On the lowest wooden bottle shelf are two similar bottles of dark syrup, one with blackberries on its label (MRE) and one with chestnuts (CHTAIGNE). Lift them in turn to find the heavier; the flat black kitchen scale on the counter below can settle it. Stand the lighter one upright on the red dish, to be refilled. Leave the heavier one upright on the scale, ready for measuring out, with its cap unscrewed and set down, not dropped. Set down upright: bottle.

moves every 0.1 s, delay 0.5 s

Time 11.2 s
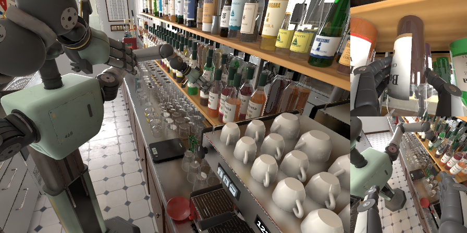C530 R452536380498560580599493508126t500425645i523574647m500574647r477574647e376532309 L544609529578562508489500599066t500542645i523459646m500459647r477462647e426576562

hold
hold
hold
hold
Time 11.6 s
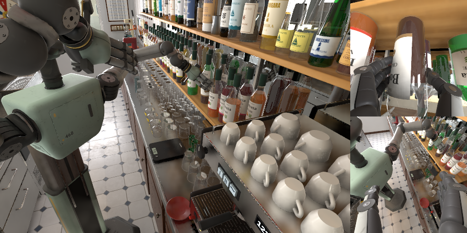C530 R453536381498560580599493508126t500425645i523574647m500574647r477574647e376532309 L544606529578562508489500599066t500543645i523460647m500460646r477463646e427576562

hold
L497496499
hold
hold
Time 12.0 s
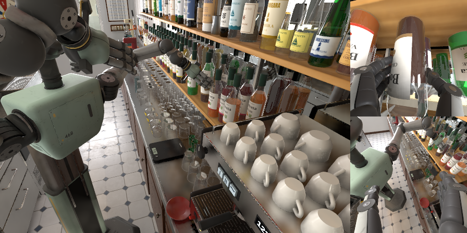C530 R452536380498560580599493508126t500425645i523574647m500574647r477574647e376532309 L544603529578562508489500599066t500543645i523460647m500460646r477463646e427576561

hold
hold
L481497496500503500500
L465497492500507500500
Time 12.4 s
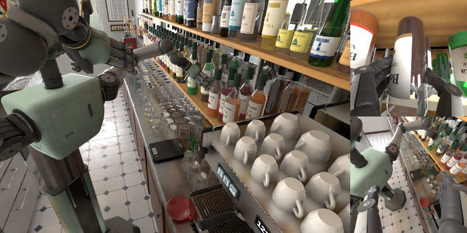C530 R453536381498560580599493508126t500425645i523574647m500574647r477574647e376532309 L544603529578562508489500599066t500543645i523460647m500460646r477463646e428576561

L456496489500510499500
L455497487500512499500
L457499486500515500500
L460500484500518500500e459516500
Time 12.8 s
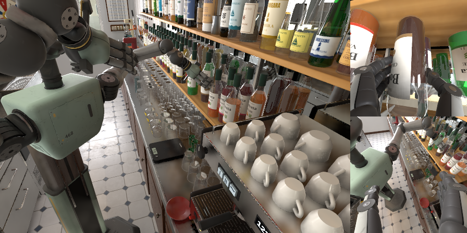C530 R453536380498560580599493508126t500425645i523574647m500574647r477574647e376532309 L543603529578562508490500599066t500543645i523460647m500460646r477463646e428576561

L467502483500519500500
L473505482500519501500
L478507481500519501500
L482507480499519500500
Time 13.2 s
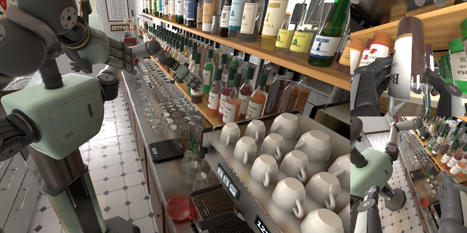C530 R452536381498560580599493508126t500425645i523574647m500574647r477574647e376532309 L526603523579561496506500600066t500543645i523460647m500460646r477463646e410576563

L482510480499519500500
L481512480500519500500
L479519480500518500500
L477526480500516500500
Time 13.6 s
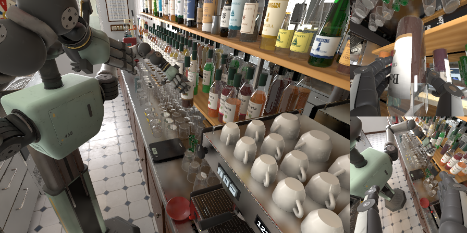C530 R453536381498560580599493508126t500425645i523574647m500574647r477574647e376532309 L513606516574562474533500594066t500543645i523461647m500460646r477463646e394582562

L475534480500515500500
L474538480500514500500e490513498
L474542481500513500500
L477543485500510500500
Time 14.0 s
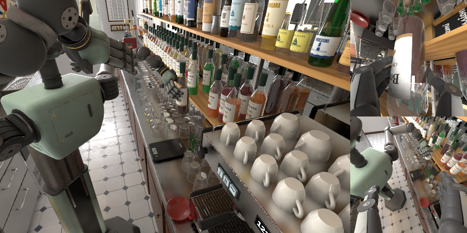C530 R452536380498560580599493508126t500425645i523574647m500574647r477574647e376532309 L506612506564562454558500581066t500543645i523461647m500460646r477463646e390586561

L482546490500507500500
L486547494e497508499
L489546497e501511501
L492542498e504511501
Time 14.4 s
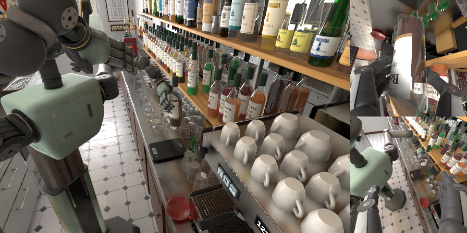C530 R452536380498560580599493508126t500425645i523574647m500574647r477574647e376532309 L496629497552561441575500566066t500543645i523461647m500460646r477463646e385591560

L494536499e505510501
L496528499e506509501
L496520499e508502502
L497512500e509495503
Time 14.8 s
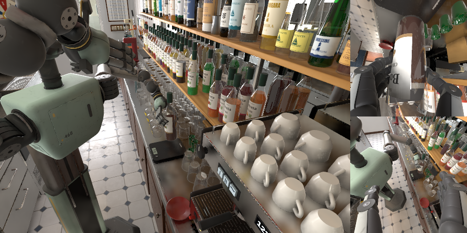C530 R453536380498560580599493508126t500425645i523574647m500574647r477574647e376532309 L490650493547561437580500560066t500543645i523461647m500460646r477463646e382595559

L497503500e506495502
L497498500501500500500e501500500
Le500500500
L498497500500500500500
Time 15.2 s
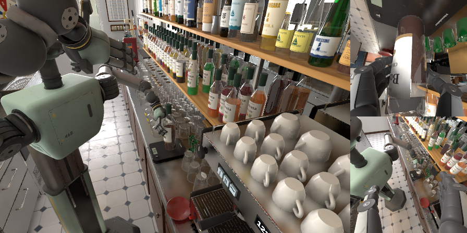C530 R453536381498560580599493508126t500425645i523574647m500574647r477574647e376532309 L489667493547561437580500560066t500543645i523461647m500460646r477463646e384600559

hold
hold
L498499500
L498502500
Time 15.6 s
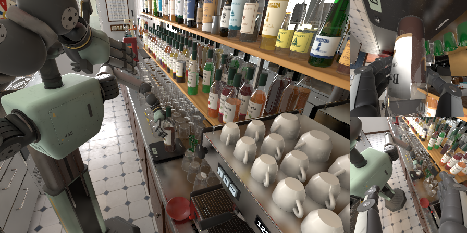C530 R453536380498560580599493508126t500425645i523574647m500574647r477574647e376532309 L488669493547562437580500560066t500543645i523461647m500460646r477463646e385599560

L498503500
L498502500
L498502500
L498502499
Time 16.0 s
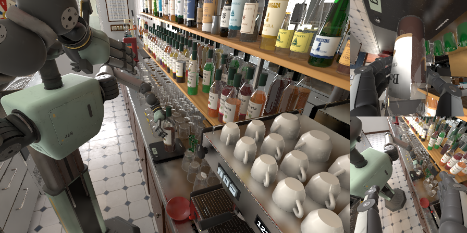C530 R453536380498560580599493508126t500425645i523574647m500574647r477574647e376532309 L489669493547562437580500560066t500543645i523461647m500460646r477463646e386599560

L497503499
L497503500e505497501
L497505501e508494502
L498497501e500501500
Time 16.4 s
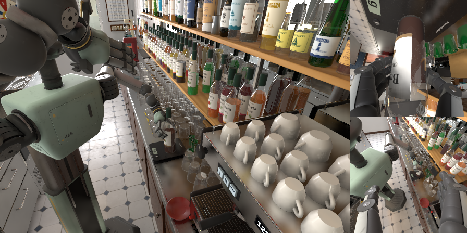C530 R453536381498560580599493508126t500425645i523574647m500574647r477574647e376532309 L489672493547562437580500560066t500543645i523461647m500460646r477463646e386599560

hold
hold
Lr500519497
hold
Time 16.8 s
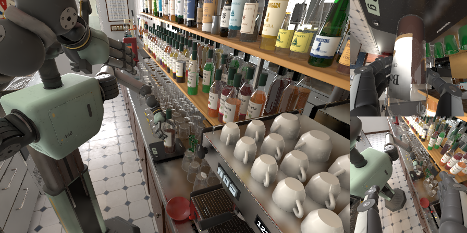C530 R452536380498560580599493508126t500425645i523574647m500574647r477574647e376532309 L489673492547561437580499559066t500543645i523461646m500460646r477463646e387599560

hold
L497499500t500480497i500512499m500512499r500511499
Lt500498500i500501500m500501500r500501500
Lt500501500i500499500m500499500r500499500
